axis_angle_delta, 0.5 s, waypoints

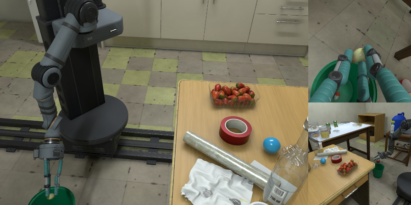R 423 -464 369, 61 -49 -62, 26 -61 75, 26. Base. Camera 1199 -597 1386, -57 53 -63, 68 73 0

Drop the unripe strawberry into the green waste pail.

position: -4.5 -0.7 -3.6; rotation: 0.06 -0.11 -0.99 16.0; gripper: 2.1
base: 0.0 0.0 0.0
